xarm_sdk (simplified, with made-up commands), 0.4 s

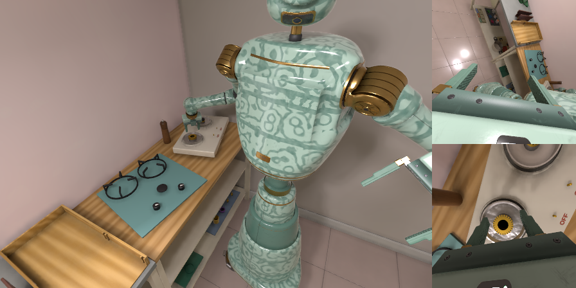R -27 -631 117, -15 -29 -94, -88 47 0, 66. L 260 369 463, 53 -52 -67, -31 -85 41, 110. Base. Camera 686 335 842, -56 -59 -58, -70 71 -6
right.set_servo_cartesian([-27.0, -631.1, 117.0, -179.7, -19.4, -118.3])
right.set_gripper_position(513)
left.set_servo_cartesian([260.0, 368.5, 463.2, 148.4, -37.8, 0.5])
left.set_gripper_position(850)
base.move(0.0, 0.0, 0.0)

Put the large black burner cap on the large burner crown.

right.set_servo_cartesian([61.9, -585.6, 117.1, -179.6, -18.4, -118.9])
left.set_servo_cartesian([260.2, 368.6, 463.4, 148.4, -37.8, 0.5])
